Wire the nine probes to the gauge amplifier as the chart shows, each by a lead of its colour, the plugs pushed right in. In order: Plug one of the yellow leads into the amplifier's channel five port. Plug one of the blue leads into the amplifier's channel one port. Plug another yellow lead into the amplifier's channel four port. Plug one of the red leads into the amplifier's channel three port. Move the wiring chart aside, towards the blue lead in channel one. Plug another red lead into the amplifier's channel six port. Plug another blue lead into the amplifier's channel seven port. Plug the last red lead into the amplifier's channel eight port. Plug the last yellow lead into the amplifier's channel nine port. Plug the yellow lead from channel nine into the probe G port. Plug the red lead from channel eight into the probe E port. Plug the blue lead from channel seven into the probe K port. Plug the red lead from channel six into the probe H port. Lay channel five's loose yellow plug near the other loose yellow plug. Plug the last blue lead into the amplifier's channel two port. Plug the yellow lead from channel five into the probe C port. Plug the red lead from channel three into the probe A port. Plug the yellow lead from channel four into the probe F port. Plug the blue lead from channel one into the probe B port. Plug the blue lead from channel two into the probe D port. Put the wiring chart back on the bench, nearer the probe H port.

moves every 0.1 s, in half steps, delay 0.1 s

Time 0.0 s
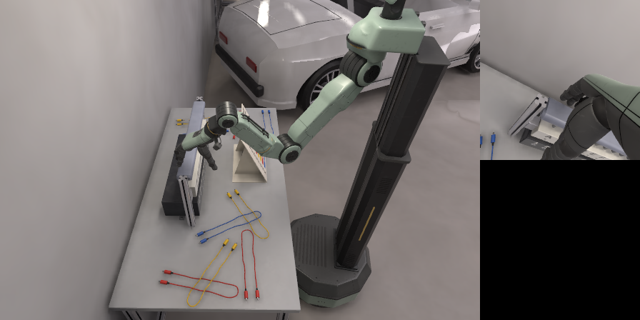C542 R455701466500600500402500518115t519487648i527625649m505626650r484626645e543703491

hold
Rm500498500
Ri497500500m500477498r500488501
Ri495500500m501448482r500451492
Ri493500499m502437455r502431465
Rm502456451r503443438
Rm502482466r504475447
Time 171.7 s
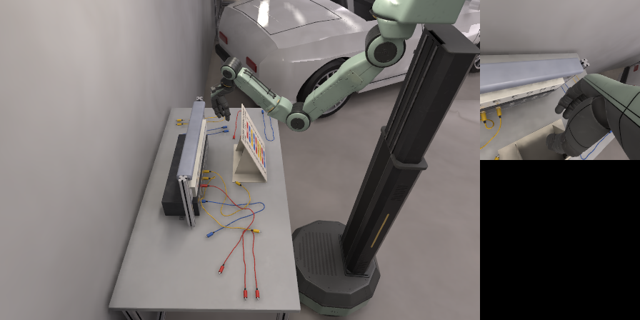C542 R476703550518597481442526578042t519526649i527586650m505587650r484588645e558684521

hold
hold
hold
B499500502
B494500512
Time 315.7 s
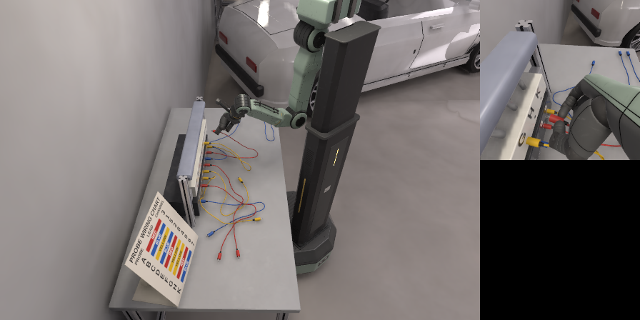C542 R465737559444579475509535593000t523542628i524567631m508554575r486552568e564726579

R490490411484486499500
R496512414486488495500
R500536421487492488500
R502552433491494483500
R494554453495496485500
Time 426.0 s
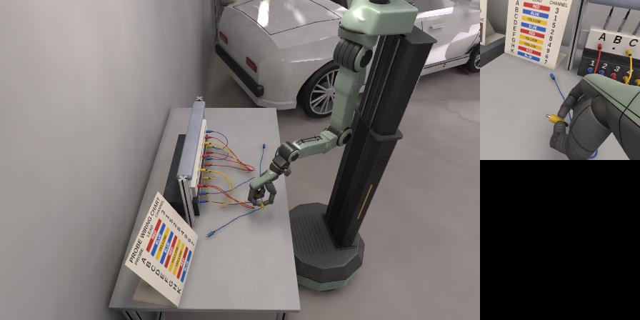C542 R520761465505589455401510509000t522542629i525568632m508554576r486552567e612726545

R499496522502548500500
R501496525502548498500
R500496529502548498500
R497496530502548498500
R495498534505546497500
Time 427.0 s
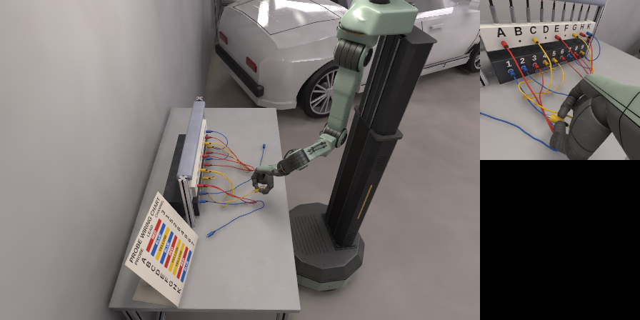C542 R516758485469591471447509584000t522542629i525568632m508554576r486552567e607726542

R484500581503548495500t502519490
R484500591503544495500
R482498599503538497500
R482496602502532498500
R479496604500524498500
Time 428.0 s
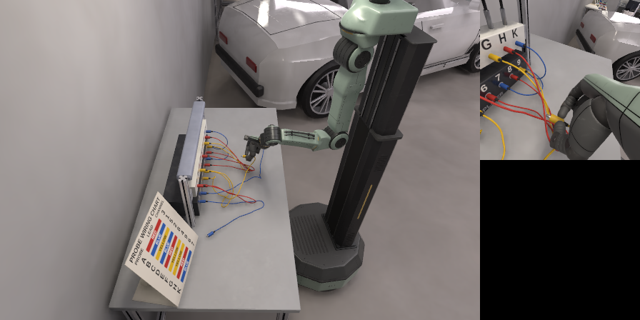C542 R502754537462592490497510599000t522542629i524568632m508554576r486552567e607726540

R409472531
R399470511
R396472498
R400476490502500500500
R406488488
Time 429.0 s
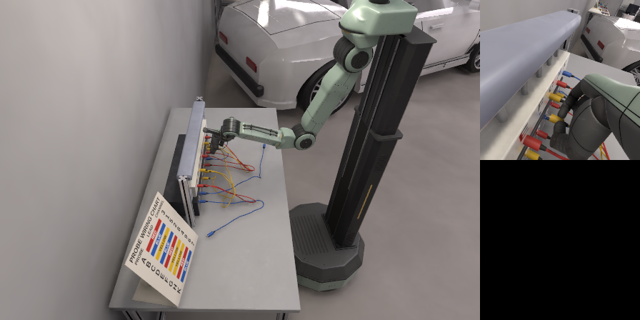C542 R460748541463592491498508600000t522542629i524568632m508554576r486552567e567719531

Rt501513493i503487492m500501499r500500499
Rt500508495i501491494
Ri499491495m500500499
hold
R500500500r500500501
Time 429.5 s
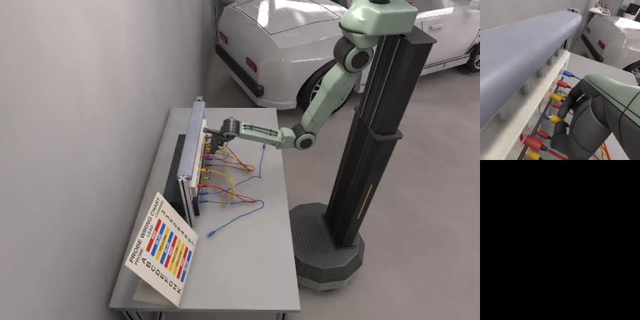C542 R460748541462592491498509600000t521542628i524567632m508555575r486552566e567719531

hold
R498502500500502500500
R496504501
R496504501500504502500
R496504501
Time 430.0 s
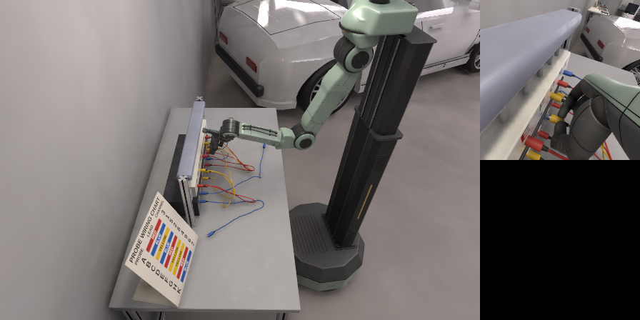C542 R459749541462592492499509600000t521542628i524568632m508554575r486552567e566719531

R494502499
R492500498t502509496i502490494m500500501
R492500500
R492500500
R492500500
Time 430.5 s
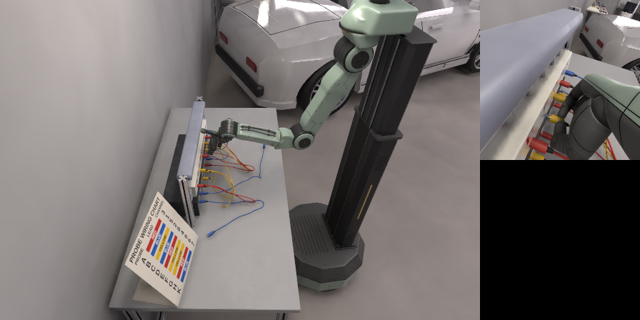C542 R457749541461592492500509600000t521542628i524568632m508554576r486552567e565718531

R492500500
R494500501t502510496i502489494
Rt502512495i503487493
Rt502514494i503486491
Rt503516493i503484490
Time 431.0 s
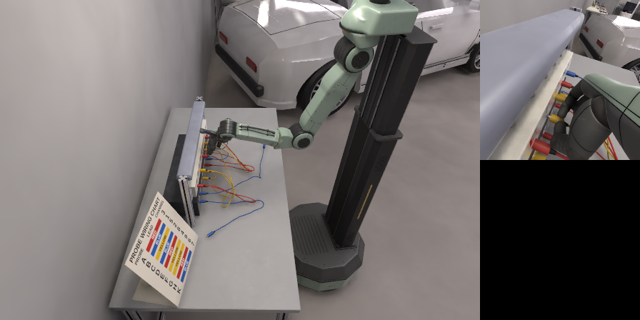C542 R456749541461592492500509600000t522542628i526567632m508554576r486552567e564718531

Rt503517491i502482488
Rt503519490i503481487
hold
R498498500
hold
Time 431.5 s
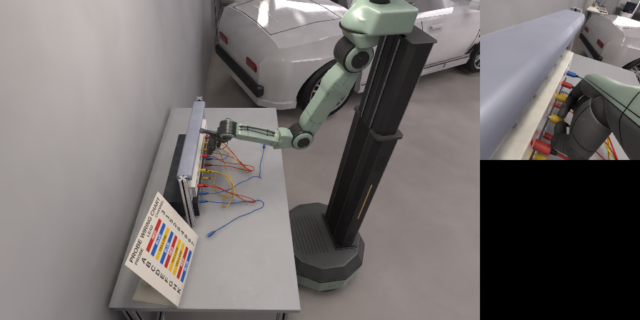C542 R456749541461592492500509600000t521542629i524568632m508554576r486552567e564718531

R496496501
R492496500
R488496499
R486496499
R486498499
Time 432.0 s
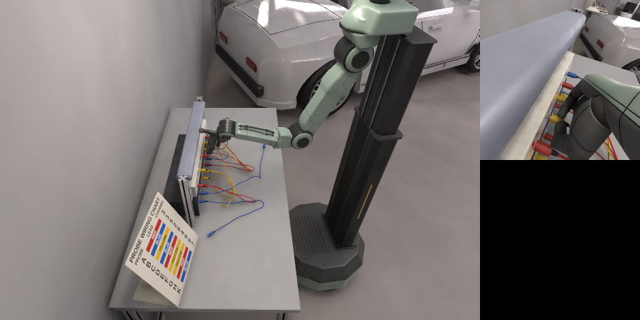C542 R455748541462592492500509600000t520542629i524568632m508554576r486552567e563717530

R484498499
R482498498
R482498498
R484498499
R488498499
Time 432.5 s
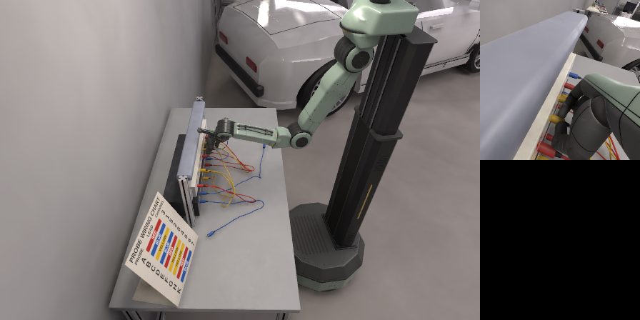C542 R454748541462592492500509600000t520543628i524568632m508554576r486552567e561717530

R494500499
R502500500
hold
R502500500t506518491i504482489
Rt505515493i503485491
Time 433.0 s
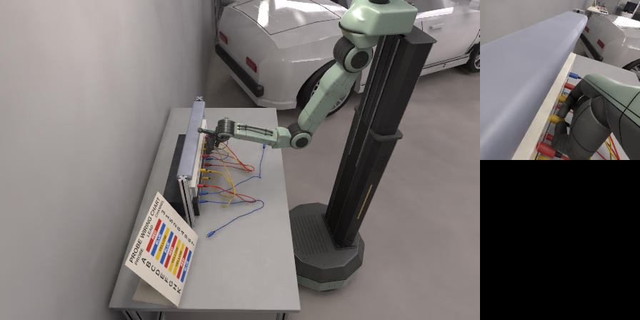C542 R454748541461592492500509600000t520542629i524568632m508554576r486552567e562717530

Rt504511495i502489493m500500499r500500499
Rt503509495i501490494
Rt502508496i500492495
R500500498t501503499i501497499m500500501r500500501
Rt501500500i501500500m500500501r500500501
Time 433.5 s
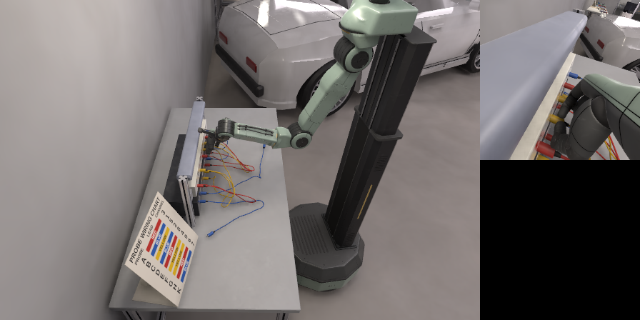C542 R454748541461592492500509600000t521542629i524568632m508554575r486552566e562717530

Ri501501500
R502500498t501499500
R509494498t500498500i501501500
R519486498t500496500i501503500
R531472488t500495500i500508499m500499504r500498503
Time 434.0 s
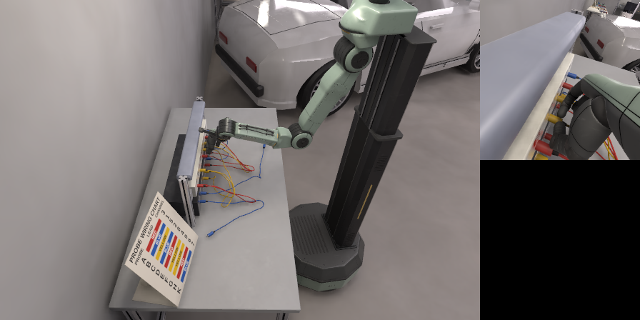C542 R456747540461592492500509600003t522540629i526570632m508554576r486552567e563717530

R539464474502496502500t500501500i499502499m500498508r501497507
R532464450502490502500t500499500i498502499m500498509r501497508
R521468425502486502500t500496500i498504499m500500507r500499507
R510476406503484503500m500500505r500499505
R506482399503484503500m500500504
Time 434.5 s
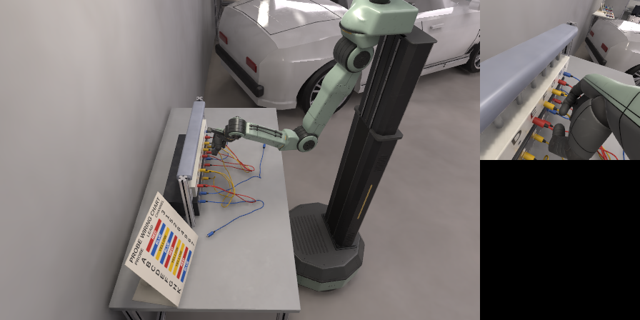C542 R464738527460591490492507599010t522536629i524577631m508552586r486549577e568719528

R504486397501482504500r500500502
R506490399501482504500
R504496398501482504500
R502502396501480504500
R502508396502480502500
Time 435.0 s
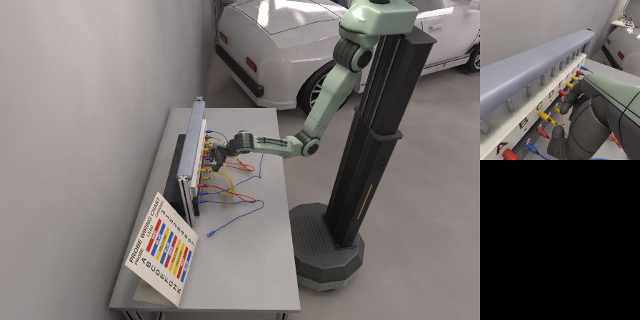C542 R465735498458590486475504597012t522534629i524579631m508552589r486549579e569718519

R502510398502480502500
R502512398501480504500
R502518400501482504500
R503526402499480504500
R506536407499480506500
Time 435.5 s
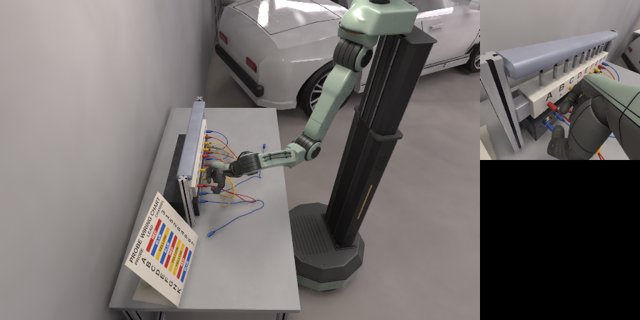C542 R465739469458589481458500591013t522534629i524579631m508552589r486549580e568715509

R511554423499480506500
R515570440497480505500
R519586461495482505500
R521596478495484505500
R517594487495488503500
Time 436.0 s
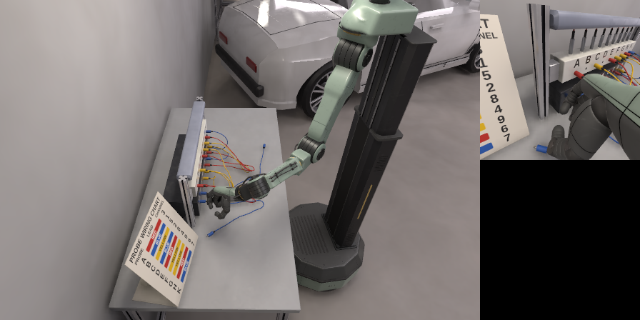C542 R469758451458586472443499582013t522534629i524579631m508552589r486549580e572715506

R511582494495490503500
R503558497
R495534497498498500500
R495514497
hold
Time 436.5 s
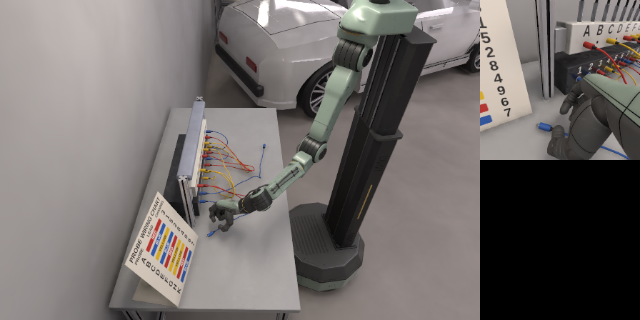C542 R470774448458585467438500578013t522534629i524579631m508552589r486549580e575717507

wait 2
R500502502
hold
R493508496
R486518491500498500500
R477534485500496500500
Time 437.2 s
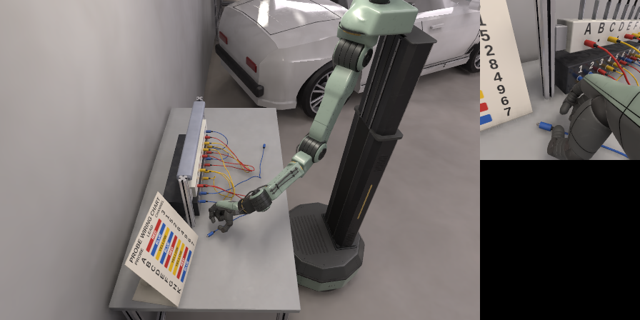C542 R470775448459585467438500578013t522534629i524579631m508552589r486549580e574716507

R473546482
R482540488500498500500
R493528494
R498514500
R500504500
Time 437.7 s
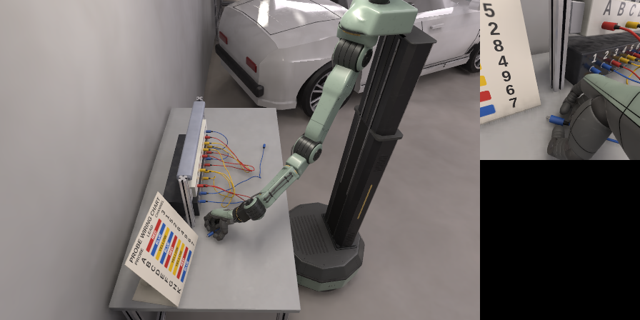C542 R465785444459585466436500577013t522534629i524579631m508552589r486549580e567712501

hold
hold
Rt500502500i500498500
Rt500505500i500495500
Ri500495500
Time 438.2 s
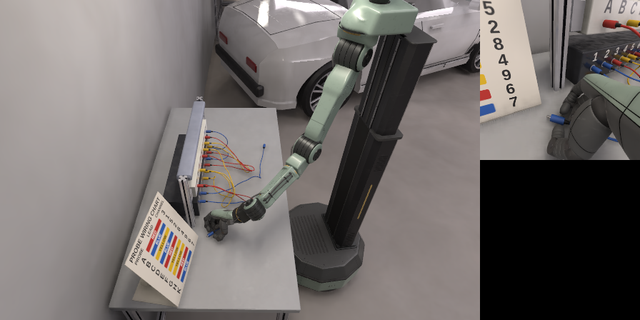C542 R465786444459585466436500577012t522534628i524578631m508552589r486549580e567712501

Ri501495500
Ri501495500
Ri501495500
Rt499502500i500495500
Rt499503500i500495500
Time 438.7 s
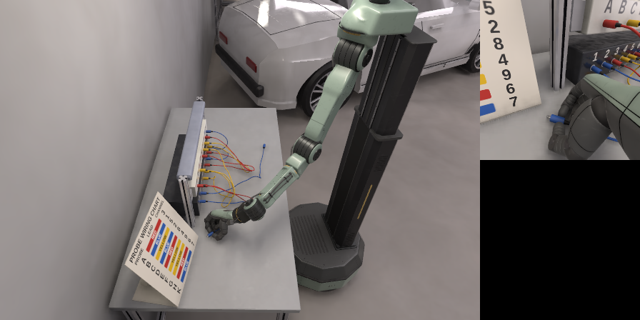C542 R465786444459585466436500577003t523539628i525570631m508552589r486549580e567711501

Rt500502499i500497498
Rt501509495i502491494m500500497r500500497
Rt502516492i503485490m500500496r500500496
Rm500500496
R500498500t501514494i501487493m500500496r500500497
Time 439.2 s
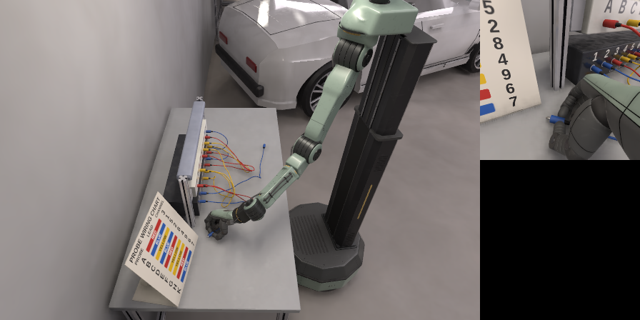C542 R465786444459585466436500577000t523541628i526567630m508552587r486549577e567712501

R500492500t502516493i500485492m500500496r500500497
R500484500t502511495i501489494m500500496r500500497
R502468502t502508497i502493496m500500496r500501497
R505454503m500500496r500501497
R507446506t501509496i500491495m500500496r500501497
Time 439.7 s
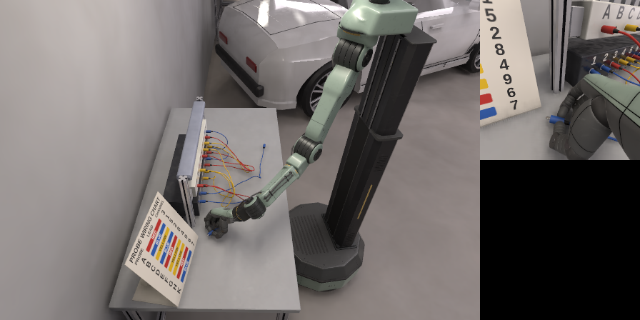C542 R465782444459585466436500577000t522541628i526567631m508552580r486549572e568713502

R507448506t502511495i501490495m500501497r500501497
R505462505t502513494i502488494
R503478503t503515493i503487492m500501499r500501498
R502492502t502514493i502487492m500501499r500501499
Rt501509495i499491494r500501498
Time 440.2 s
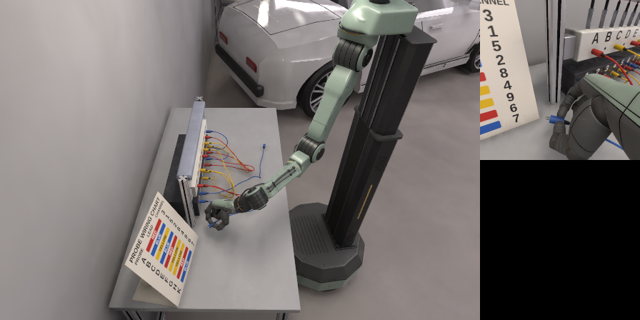C542 R467770446459585466436500577000t523541628i528567631m508553576r486551568e572715505

Rt502508495i496492495r500501499
Rt502508496
Ri500493496
hold
R500498500
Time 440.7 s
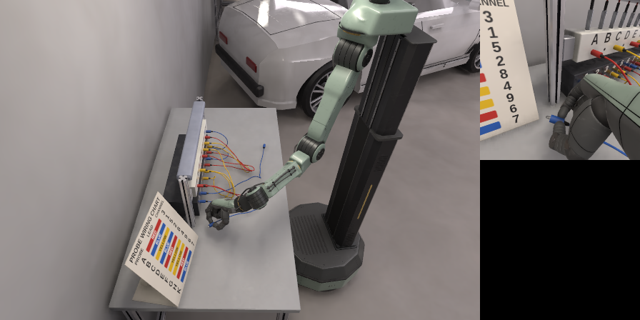C542 R467770446459585466436500577001t523541628i525567630m508554575r486552567e572715506

R498488502500502498500
R493474505501506496500
R487452512501510494500
R486430519502516492500
R488414528502520490500t502509496i502492496r500500501
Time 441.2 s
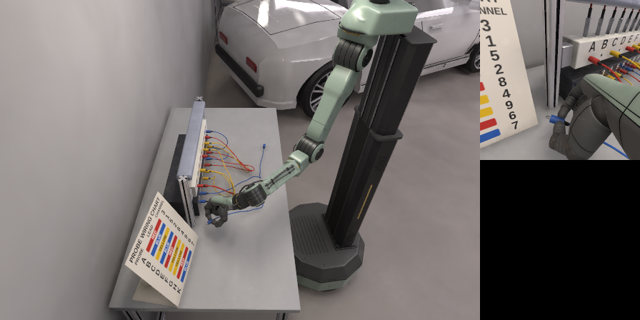C542 R465764447460586469439501579001t523541628i525567631m508554575r486552567e570714504

R490408537505522489500t502511495i502490495
R494410548504524491500t502513494i502489494
R496416556504526493500t502515493i502487492
R495428571503528495500t502516492i503485491
R492442582501526496500t503518491i504483490
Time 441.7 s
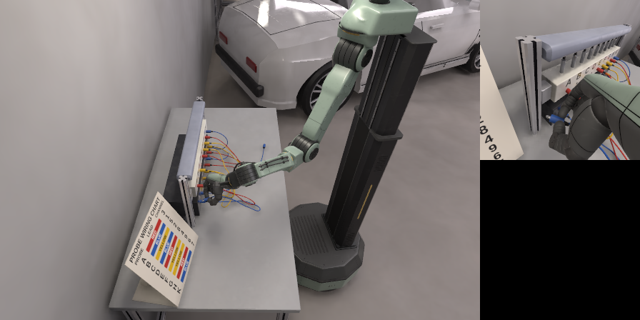C542 R463740459462590479458503591000t523541628i525567631m508554575r486552567e563710501

R490458592500526498500
R489474596500528498500
R495496587498528500500i504483489
R503518572498526500500
R511542554498526500500
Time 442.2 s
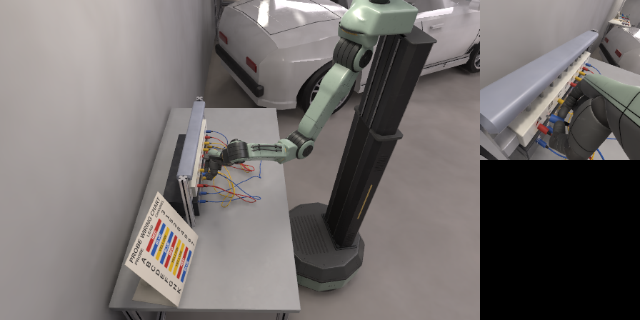C542 R461731483459590487482506598000t523541628i525567631m508554575r486552567e559711507

R513560534496526499500t502514493i503487492r500500499
R504564517498520500500t501510495i502491494m500500499
R490556508500514500500t501508496i501491495
R481540504t501510495i499489494m500500501
R481522502498502500500t502512494i502488493m500500501
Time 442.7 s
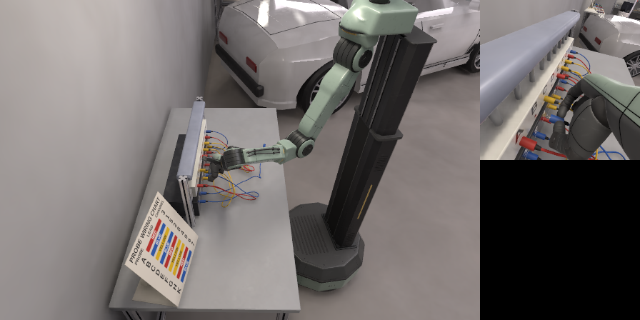C542 R462745492457590494502508600000t523541628i526567631m508554574r486552567e560712510

R490510500t502514493i503487492r500500501
hold
Rt501509495i498491494m500500499r500500499
Rt501508496i497492495r500500499
hold
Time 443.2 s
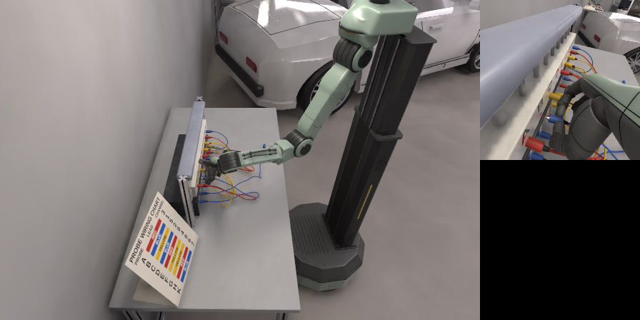C542 R459749492457590493503509600000t523541629i528567631m508554575r486552567e558711510

Ri501493496m500500501r500500501
hold
hold
R500498502500498498500
R498500502
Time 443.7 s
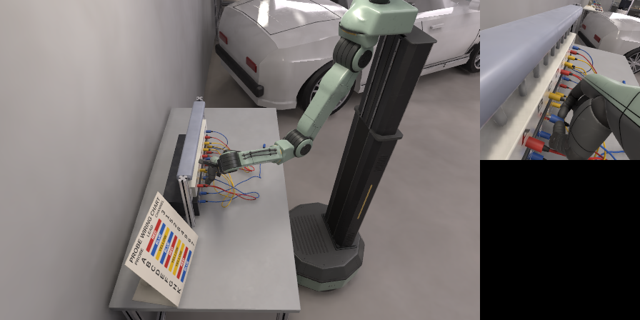C542 R459749492457590493503509600000t523541628i525567631m508554576r486552567e558711510

R496500501501498496500
R496500501501496494500
R496498501499496496500
R498500502499498496500
R496500501
